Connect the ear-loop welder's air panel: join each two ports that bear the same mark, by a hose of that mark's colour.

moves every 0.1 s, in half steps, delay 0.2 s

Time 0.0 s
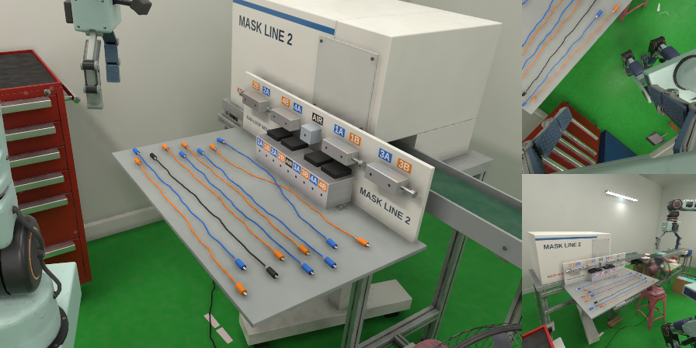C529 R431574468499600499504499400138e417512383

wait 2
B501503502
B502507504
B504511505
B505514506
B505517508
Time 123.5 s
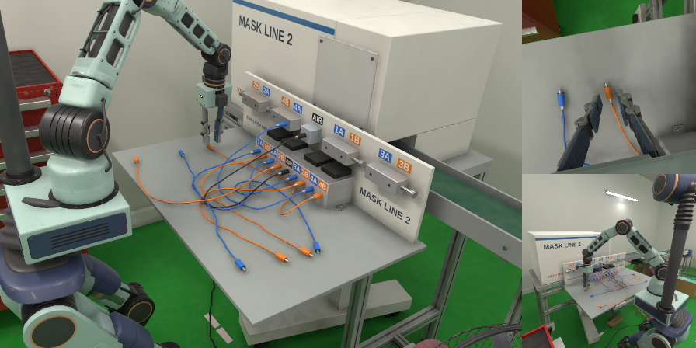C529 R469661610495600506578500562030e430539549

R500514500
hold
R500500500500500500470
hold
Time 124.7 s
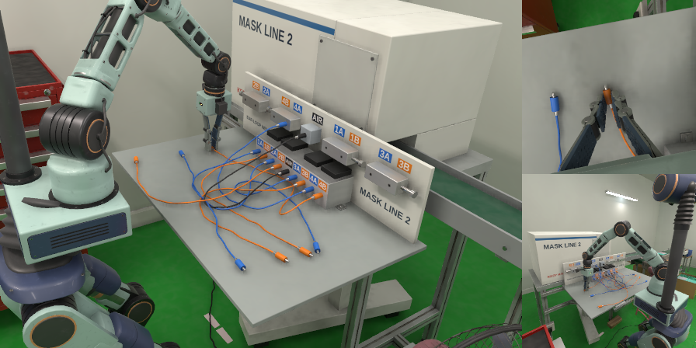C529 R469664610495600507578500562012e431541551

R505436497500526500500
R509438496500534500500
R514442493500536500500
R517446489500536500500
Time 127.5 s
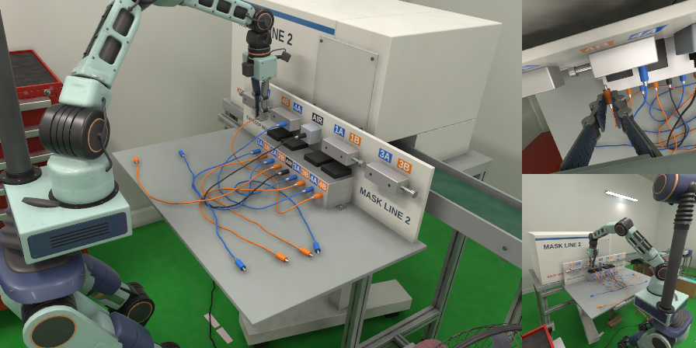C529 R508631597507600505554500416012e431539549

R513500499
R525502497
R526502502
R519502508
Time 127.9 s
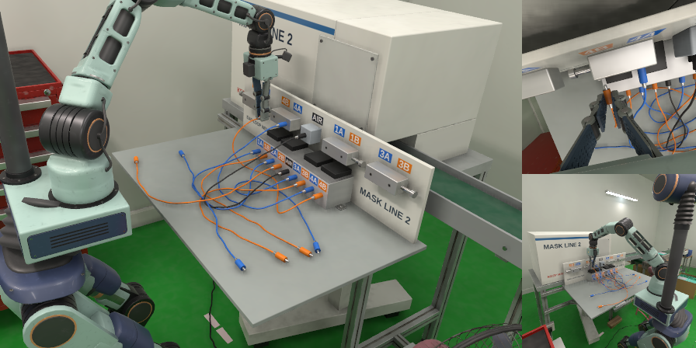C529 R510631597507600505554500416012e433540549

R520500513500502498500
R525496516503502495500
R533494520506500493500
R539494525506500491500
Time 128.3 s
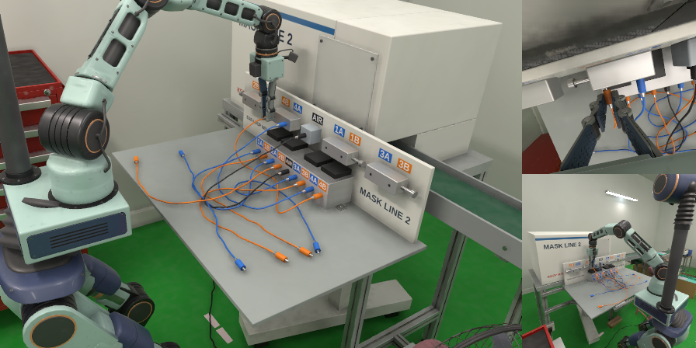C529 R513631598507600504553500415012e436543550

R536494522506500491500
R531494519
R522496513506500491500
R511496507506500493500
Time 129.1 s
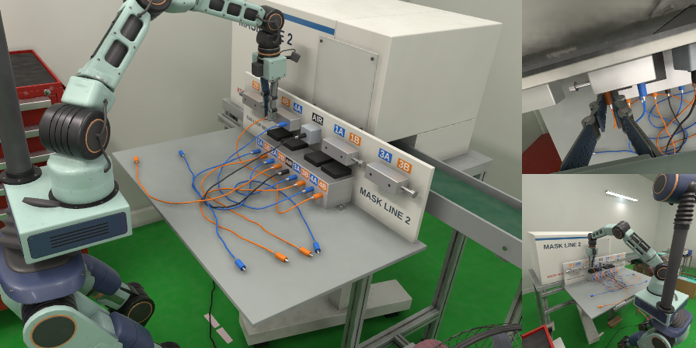C529 R514631599507600504553500415012e436543551

hold
R493500494500500502518
hold
hold
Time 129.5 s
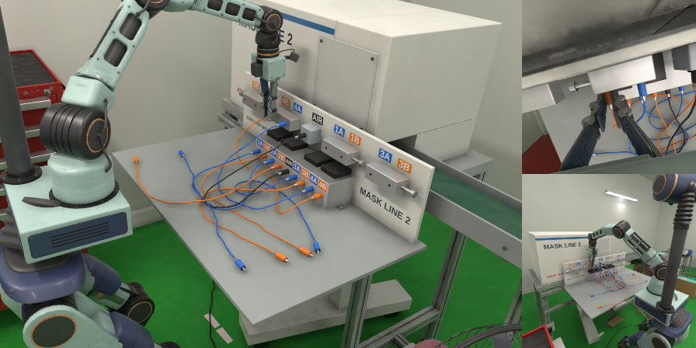C529 R514631598507600505553500415014e435543551

hold
hold
hold
R498488500500498500500
R495466497500496500500
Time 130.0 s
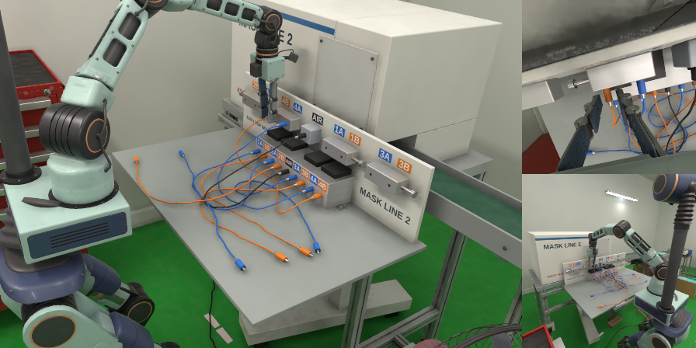C529 R513631598507600504553500415030e435542550

R479454495500488498500
R454460496500476498500
R435476498500468500500
R427490498500464500500
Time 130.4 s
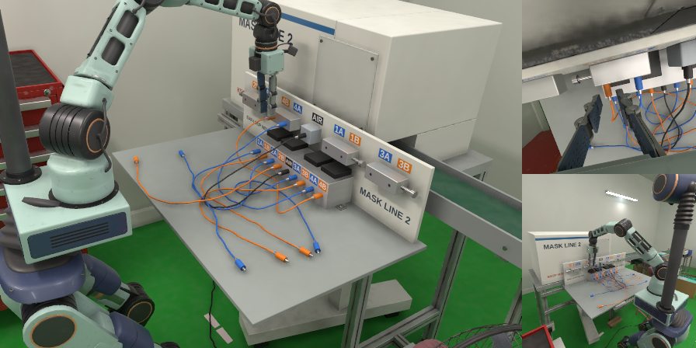C529 R510624597507600505559500419030e431537546

R424498500498464500500
R424500500498466500500
R426500500500466502500
R427500498500464502500e468478470
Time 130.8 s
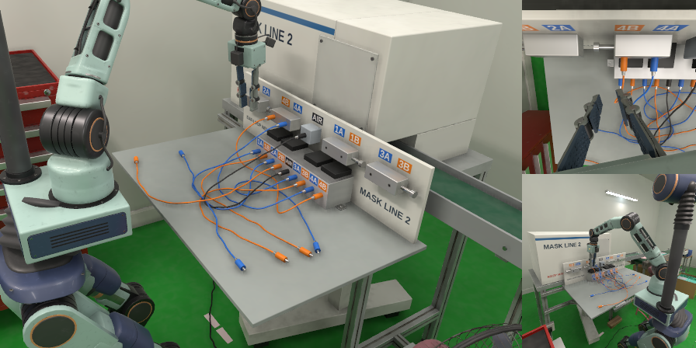C529 R494622597506600507578499438030e422528539

R427500498500464500500
R424502500500464500500
R429504498500466502500
R434512500498466502500
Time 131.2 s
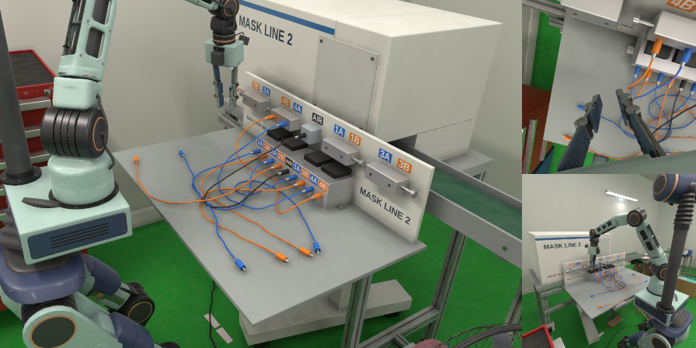C529 R477622597504600509592500462030e415523531

R438520501498466500500
R445528500500466500500
R449536499500464502500
R457546501500464502500
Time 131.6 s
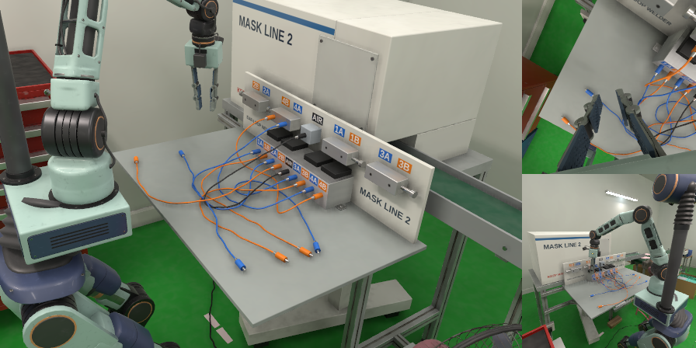C529 R463626597502600509599499487030e412521527

R461554501500466500500
R467560499500466500500
R469566499500464500500
R473566500500466500500
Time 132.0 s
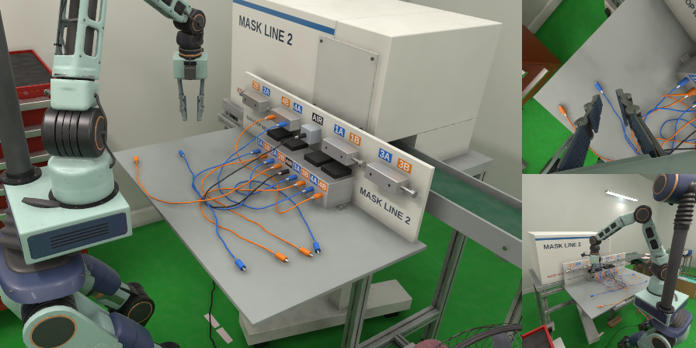C529 R454636597499600508599500514030e413522529

R478556499500472500500e502514527
R484542500500480500500
R492524500502488500500
R496510499
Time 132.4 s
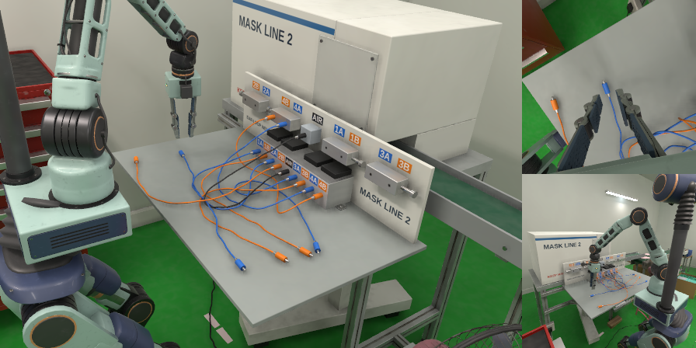C529 R449648597497600508593500535030e413524533

hold
hold
hold
R502516500
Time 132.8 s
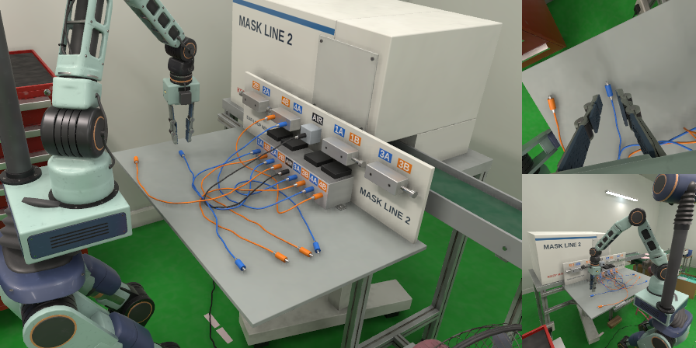C529 R447652597497600508591500541030e414525535

R502534500
R500546498
R498546500
R500540500
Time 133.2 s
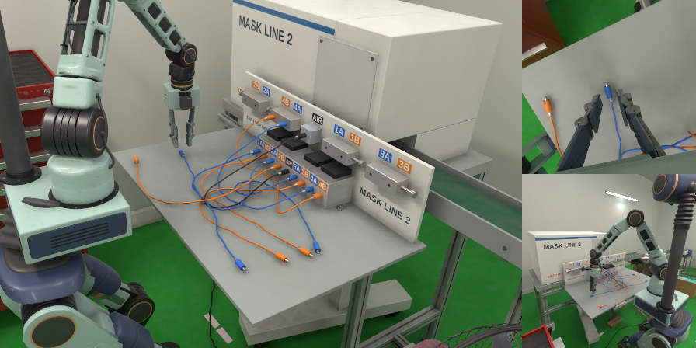C529 R447658597496600508591500540030e415527538

R500528500
R500514500
hold
hold
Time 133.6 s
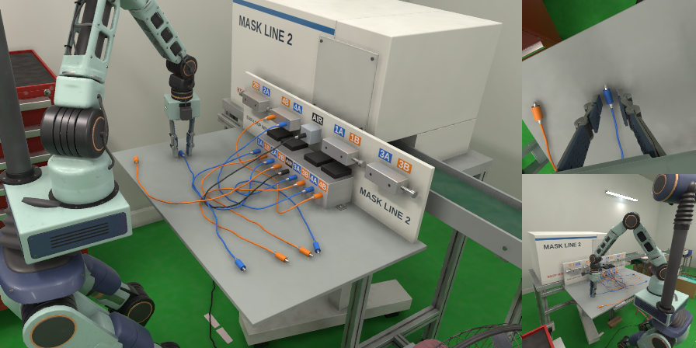C529 R447664597496600508591500540030e417530542

R500500500500500500470
hold
hold
hold
hold
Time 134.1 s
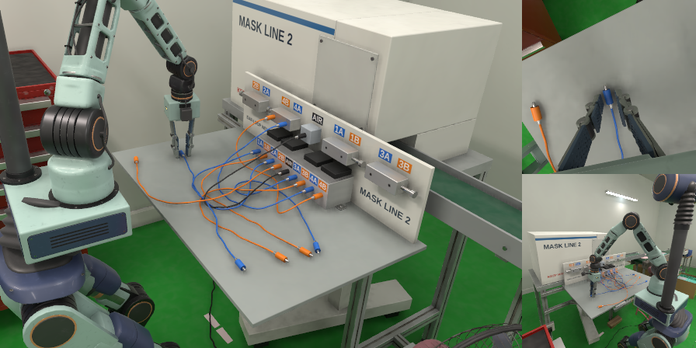C529 R447664597496600508591500540014e417530542

hold
hold
hold
R498476510500502500500
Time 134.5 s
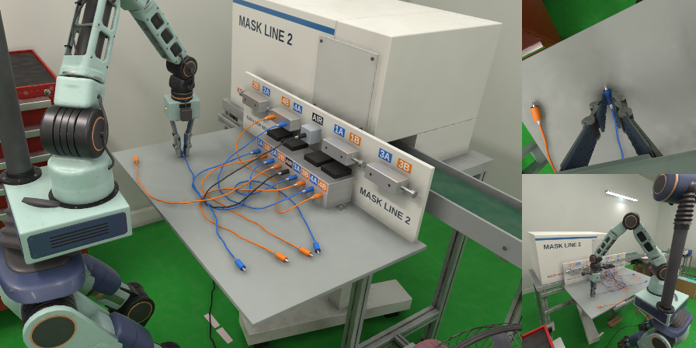C529 R447664597496600508591500540012e417530542

R500454527500504500500
R512450556498512500500
R524460583498522500500e490526537
R534464598500526500500e495538548
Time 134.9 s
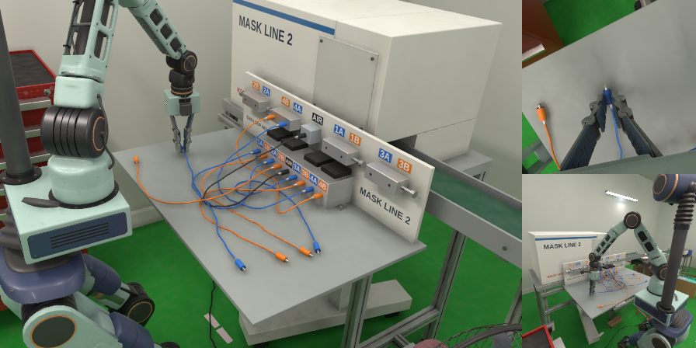C529 R448658601497600508593500538012e415529541

R536464594502528500500e502540548
R541464575502532500500
R541466554502534500500
R539468525502536498500
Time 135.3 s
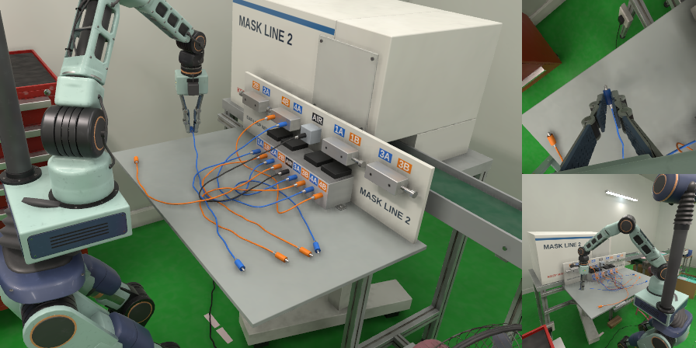C529 R455650621498600507598500518012e415538552

R538470502502538498500
R537470492502538500500
R537470490500538500500
R537470490500538500500
